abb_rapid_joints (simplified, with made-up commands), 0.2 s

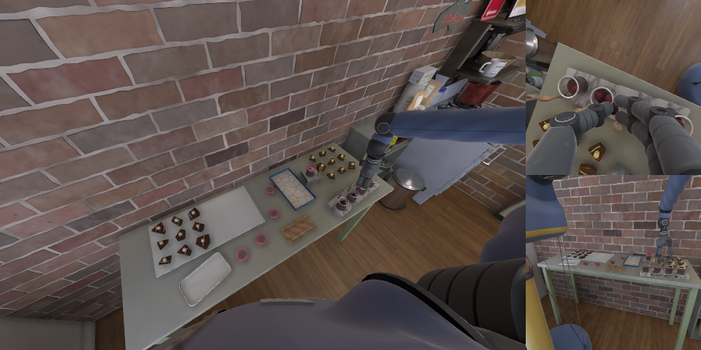R joints 98 72 -125 103 -69 -13 -9, 608 -652 130, -1 -19 -98, -64 76 -14, 1, tips 0 -12 177, 15 10 178, -15 14 178. Torso joints 919. Base. Camera 132 -26 882, 64 -12 -76, -19 -98 -1
MoveAbsJ [98.4,71.6,-125.2,102.9,-69.1,-13.0,-9.1], v10, fine, tool0;
g_MoveTo 1.2;
Set_thumb [0.0,-11.7,176.6];
Set_index [15.2,10.2,177.7];
Set_middle [-15.2,13.9,178.3];
Set_torso [919.1];
Set_base [0.0,0.0,0.0];

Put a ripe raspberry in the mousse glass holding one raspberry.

MoveAbsJ [99.2,71.4,-126.4,96.1,-67.2,-11.5,-16.8], v400, fine, tool0;
g_MoveTo 0.1;
Set_thumb [0.0,-9.4,175.8];
Set_index [15.2,10.4,176.9];
Set_middle [-15.2,10.3,177.1];
